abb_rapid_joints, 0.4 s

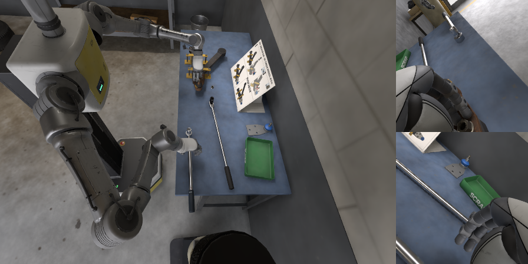R joints 43 69 -87 134 8 -62 90, 487 -226 145, 0 0 -100, 99 17 0, 43, tips 14 21 134, 25 81 135, 7 80 136, -11 81 131. L joints 25 51 -26 92 89 -78 -67, 568 344 94, 1 1 -100, -1 100 1, 24, tips 15 -31 134, 25 -70 135, 6 -70 135, -11 -44 71. Torso joints 873. Base. Camera 442 -614 1025, 10 49 -87, 99 -8 7
T_ROB_R: MoveAbsJ [42.9,69.4,-86.5,134.0,7.5,-62.4,89.7], vmax, fine, tool0;
T_ROB_R: g_MoveTo 43.1;
T_ROB_R: Set_thumb [13.7,21.0,134.1];
T_ROB_R: Set_index [25.1,80.5,135.0];
T_ROB_R: Set_middle [6.5,80.1,135.5];
T_ROB_R: Set_ring [-11.3,81.1,130.9];
T_ROB_L: MoveAbsJ [24.8,51.2,-25.7,92.2,89.3,-77.7,-67.1], vmax, fine, tool0;
T_ROB_L: g_MoveTo 23.5;
T_ROB_L: Set_thumb [15.3,-30.6,134.3];
T_ROB_L: Set_index [25.1,-70.3,134.9];
T_ROB_L: Set_middle [6.5,-70.4,135.1];
T_ROB_L: Set_ring [-10.7,-43.8,71.4];
Set_torso [873.5];
Set_base [0.0,0.0,0.0];

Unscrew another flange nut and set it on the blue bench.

T_ROB_R: MoveAbsJ [42.8,69.5,-86.6,134.3,7.4,-62.6,89.8], vmax, fine, tool0;
T_ROB_R: g_MoveTo 43.2;
T_ROB_R: Set_thumb [13.5,20.1,134.5];
T_ROB_R: Set_middle [6.6,80.0,135.5];
T_ROB_R: Set_ring [-11.3,81.0,131.0];
T_ROB_L: MoveAbsJ [35.1,48.2,-32.3,80.7,95.1,-94.6,-94.2], vmax, fine, tool0;
T_ROB_L: g_MoveTo 24.2;
T_ROB_L: Set_thumb [15.0,-30.4,134.4];
T_ROB_L: Set_index [25.9,-70.4,135.7];
T_ROB_L: Set_ring [-10.3,-44.1,70.7];
Set_base [0.0,0.1,0.0];
